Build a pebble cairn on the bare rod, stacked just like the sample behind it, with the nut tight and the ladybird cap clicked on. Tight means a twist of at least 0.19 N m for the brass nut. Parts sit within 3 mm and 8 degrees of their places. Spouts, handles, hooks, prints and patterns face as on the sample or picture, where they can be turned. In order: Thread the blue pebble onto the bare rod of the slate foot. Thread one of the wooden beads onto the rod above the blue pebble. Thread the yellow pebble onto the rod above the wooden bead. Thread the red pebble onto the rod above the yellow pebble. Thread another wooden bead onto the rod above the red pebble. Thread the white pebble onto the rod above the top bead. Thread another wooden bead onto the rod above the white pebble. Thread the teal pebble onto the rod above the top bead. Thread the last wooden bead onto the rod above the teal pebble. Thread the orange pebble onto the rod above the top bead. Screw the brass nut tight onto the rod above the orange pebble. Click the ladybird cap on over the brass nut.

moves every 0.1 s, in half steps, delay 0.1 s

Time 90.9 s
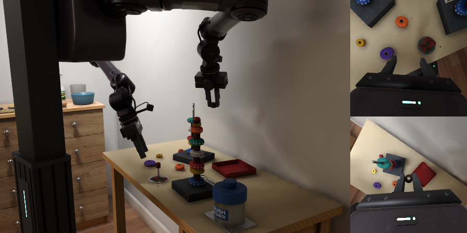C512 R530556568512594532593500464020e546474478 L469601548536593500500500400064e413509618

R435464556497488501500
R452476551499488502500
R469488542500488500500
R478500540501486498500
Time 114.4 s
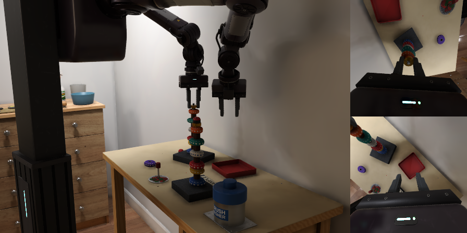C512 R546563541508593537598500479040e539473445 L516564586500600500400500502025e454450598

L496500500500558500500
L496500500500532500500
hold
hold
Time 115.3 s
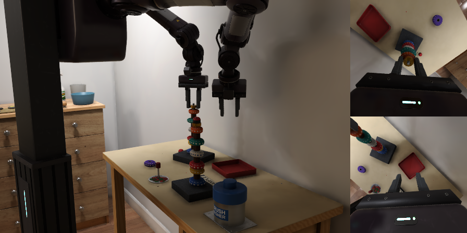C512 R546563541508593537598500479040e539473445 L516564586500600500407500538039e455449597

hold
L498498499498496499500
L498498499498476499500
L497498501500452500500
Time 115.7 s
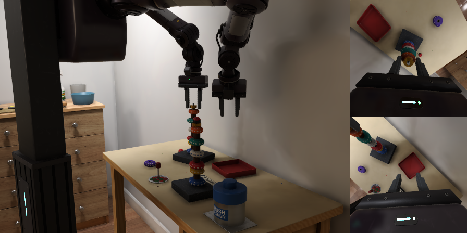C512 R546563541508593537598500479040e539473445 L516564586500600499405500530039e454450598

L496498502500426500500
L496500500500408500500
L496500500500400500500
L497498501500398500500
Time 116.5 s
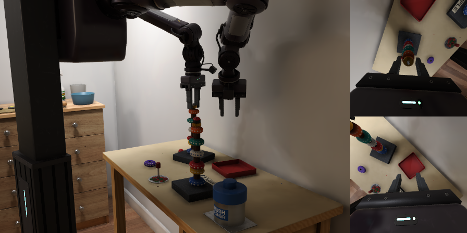C512 R546563541508593537598500479040e539473445 L516564586500600500466500406039e451462606

L496500500500398500500
L497500498500398500500
L496498500499400502500e503518499
L496498500499400502500e507504497
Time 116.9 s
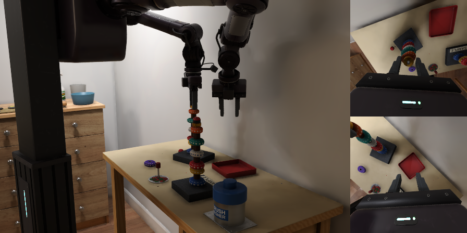C512 R546563541508593537598500479040e539473445 L516564586500600500533500405039e450468608

L498498499500398500500e507502497
L498498499500398500500e505504496
L497498501500398500500e506502499
L496498502500398500500e502500497
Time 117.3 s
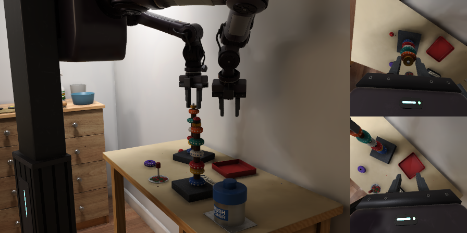C512 R546563541508593537598500479040e539473445 L516564586500600500590500456039e450468607

L496498500500398500500e504502498
L496498500500398500500e507502497
L496500500500398500500e505502496
L497500501500398500500e507502497
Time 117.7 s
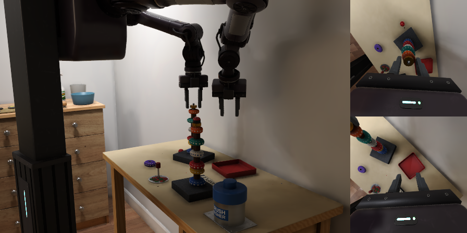C512 R546563541508593537598500479040e539472445 L516564586500600500595500532039e450467608

L497498498499398502500e506506494
L498496499499402502500e509500494
L497498501500418500500
L494498501500440500500e503504499
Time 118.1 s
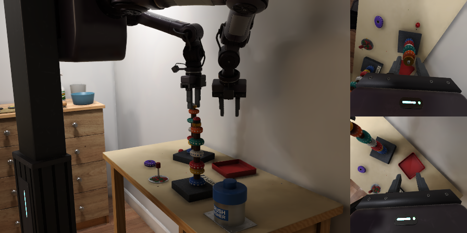C512 R546563541508593537598500479040e539473445 L516564586500600500551500586039e450468607

L494498501500466500500
hold
hold
L496500500500500500461
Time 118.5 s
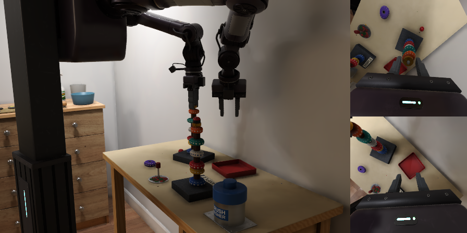C512 R546563541508593537598500479040e539473445 L516564586500600500537500593039e450468608

hold
hold
hold
hold
L497498501
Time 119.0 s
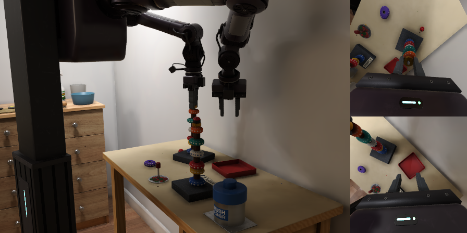C512 R546563541508593537598500479040e539473445 L516564586500600500537500593025e450468608

L497498501500504500500
L497498501500524500500
L497498501500548500500
L497498501500574500500
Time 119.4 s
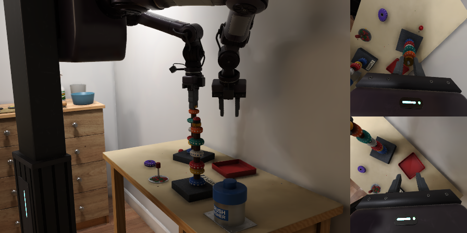C512 R546563541508593537598500479040e539473445 L516564586500600500554500584025e450467607

L497498501501592498500e509470489
L497498501501600498500
L497498501501602498500
L497498501501602498500
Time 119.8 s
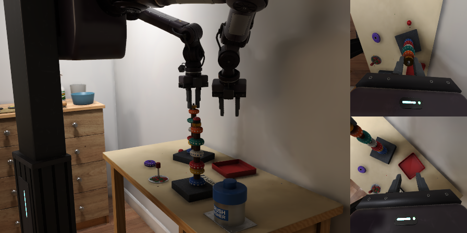C512 R546563541508593537598500479040e539472445 L516564586500600500597500526025e452461605

L497498501501602498500
L496498500501602498500e508468479
L496498500501602498500e509480482
L496498500501602498500
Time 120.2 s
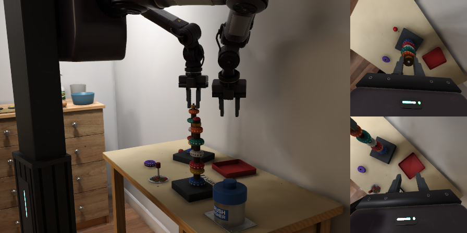C512 R546563540508593536598500479040e539473445 L516564586500600500587501450025e453455602

L496498500498600499500e502498497
L496498500498600499500e502512501
L496500500498602499500e503510499
L496500500498602499500e501500498
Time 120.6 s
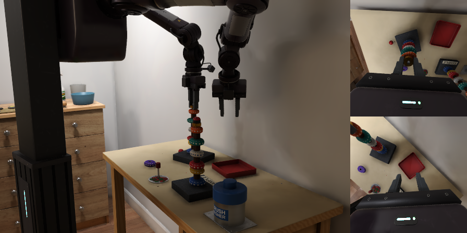C512 R546563541508593537598500479040e539473445 L516564586499600500527501404025e453454601

L496500500498602499500e501500498
L496500500498602499500e503508499
L496500500498602499500e502510501
L496500500498602499500e501502498
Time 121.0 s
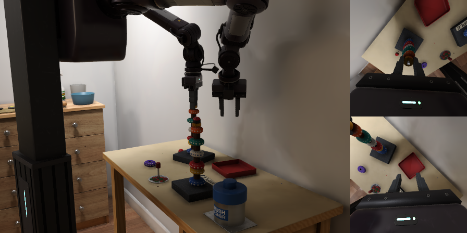C512 R546563541508593537598500479040e539473445 L516564586500600501451500413025e453454601

L496500500498600499500e502500497
L496500500498602499500e503508499
L496500500498602499500e503508499
L497500501498602499500e504498493
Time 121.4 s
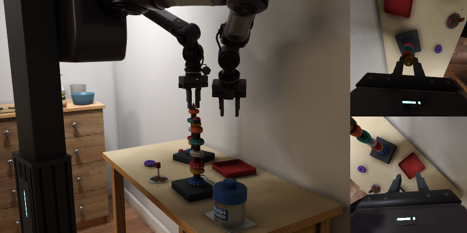C512 R546563541508593537598500479040e539473445 L516564586500600500404500472025e453454601

L497500501500600500500
L497500501500582500500
L497500501500560500500
L497500501500534500500
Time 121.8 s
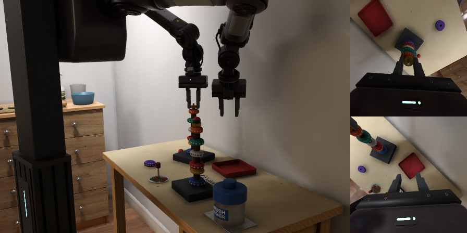C512 R546563541508593537598500479040e539473445 L516564586500600500407500536025e454450598

hold
hold
L497500501500498500514
hold
hold
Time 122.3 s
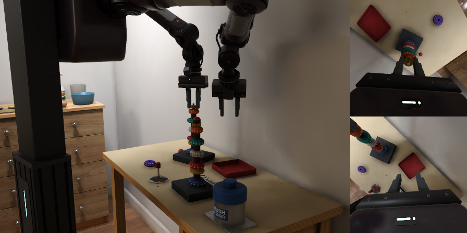C512 R546563541508593537598500479040e539473445 L516564586500600500407500538025e454450598

hold
L496498500500496500500
L496498500500476500500
L496498500500452500500
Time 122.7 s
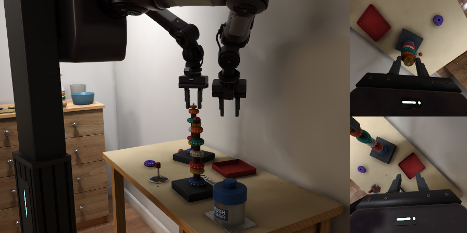C512 R546563541508593537598500479040e539473445 L516565586500600500406500534039e454450598

L498498499500426500500
L497498501500406500500
L497498501500400500500
L497498501500400500500
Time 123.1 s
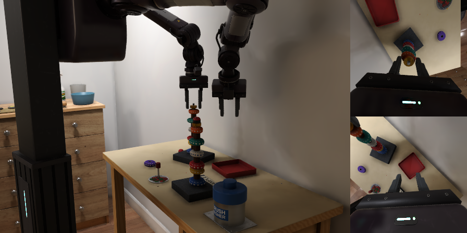C512 R546563541508593537598500479040e539473445 L516564586500600500406500466039e453456602

L496498500500398500500
L496498500500398500500
L496500500500398500500
L496500500500398500500
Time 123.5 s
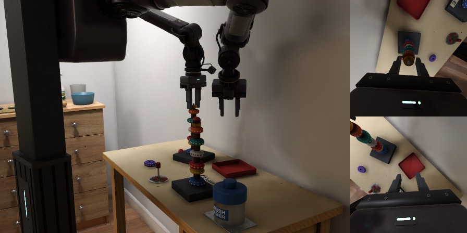C512 R546563541508593537598500479040e539473445 L516564586500600500449500414039e451463606

L497498501500398500500
L498498499500400500500
L497498498500400500500e500520500
L497498501500398500500e504508498
